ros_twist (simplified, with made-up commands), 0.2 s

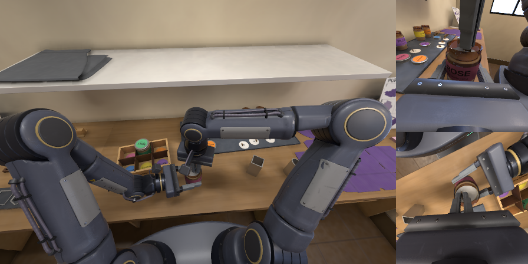R 313 -39 162, 0 1 -100, 34 94 1, 7. L 318 -36 103, 15 -98 -14, -99 -15 0, 66. Base. Head -8 46. Camera 52 -11 635, 68 -9 -73, -13 -99 0

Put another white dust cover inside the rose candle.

right_twist: {linear: {x: 0.010, y: -0.006, z: 0.084}, angular: {x: 0.00, y: 0.00, z: 0.00}}
right_gripper: {position: 0.008}
left_twist: {linear: {x: 0.000, y: 0.000, z: 0.000}, angular: {x: 0.00, y: 0.00, z: 0.00}}
left_gripper: {position: 0.056}
cmd_vel: {linear: {x: 0.000, y: 0.000}, angular: {z: 0.00}}
head: {pan: 0.00, tilt: 0.00}
